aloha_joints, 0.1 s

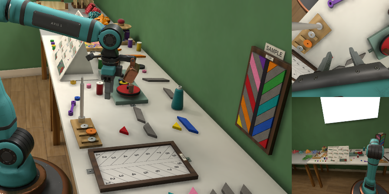R joints 40 -19 120 1 80 2, 362 -254 117, 1 1 -100, 67 74 1, 55. Base. Camera -342 -1340 690, 58 71 -41, 79 -60 8
[0.706, -0.338, 2.091, 0.011, 1.388, 0.028, 0.50, 0.000, 0.000, 0.000]

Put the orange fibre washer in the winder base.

[0.795, -0.352, 2.106, 0.001, 1.386, 0.351, 0.50, 0.000, 0.000, 0.000]
